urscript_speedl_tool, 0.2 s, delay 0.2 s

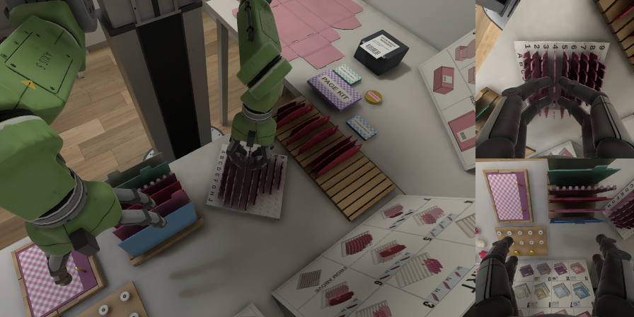R -177 425 110, 0 100 0, 83 0 56, 126, tips 18 -74 147, 18 74 147, -18 74 147, -18 -74 147. L 47 576 346, -4 99 -10, 98 2 -21, 10, tips 19 13 145, 18 -13 146, -18 -12 145, -18 12 145. Base. Camera 654, 3 86 51, 100 -4 0

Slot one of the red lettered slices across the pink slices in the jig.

speedl(in_tool([0.000, 0.000, 0.000, 0.00, 0.00, 0.00]), a=5) # right
rq_move(0) # right
set_thumb([0.000, 0.000, 0.000]) # right
set_index([0.000, 0.000, 0.000]) # right
set_middle([0.000, 0.000, 0.000]) # right
set_ring([0.000, 0.000, 0.000]) # right
speedl(in_tool([0.075, 0.079, -0.055, -0.04, 0.01, 0.33]), a=5) # left
rq_move(242) # left
set_thumb([0.000, 0.006, 0.005]) # left
set_index([0.000, -0.010, 0.004]) # left
set_middle([0.000, -0.016, 0.004]) # left
set_ring([0.000, 0.013, 0.004]) # left
set_base([0.000, 0.000, 0.00])
